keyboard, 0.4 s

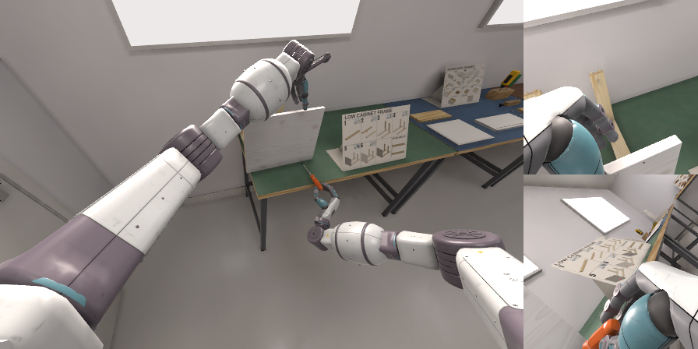R 292 723 604, -28 -1 96, 94 -18 28, 11, tips 21 41 153, 34 77 154, 8 70 154. L 177 374 807, 34 94 8, 25 -1 -97, 46, tips 21 -25 153, 33 -91 155, 9 -91 154. Base. Head 2 46. Camera 1536, 0 72 70, 100 0 0

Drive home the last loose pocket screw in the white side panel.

R> x11 L> d21 f18 w4 q1 j1
